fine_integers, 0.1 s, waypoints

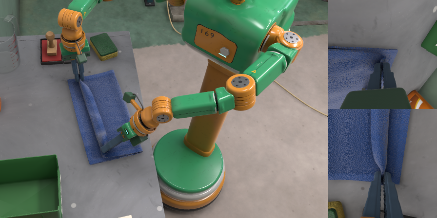R 371 -324 914, 2 8 -100, 80 -60 -4, 4. L 518 -92 916, 39 -46 -80, 86 -14 50, 3. Camera 959 266 1910, -53 -25 -81, -56 82 11
37078,-32393,91417,-27534,-13686,-804,433,51844,-9229,91572,19827,15127,449,346

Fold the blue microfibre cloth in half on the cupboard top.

37069,-32384,91421,-27549,-13682,-815,3633,51819,-9380,91511,19902,15108,372,3646
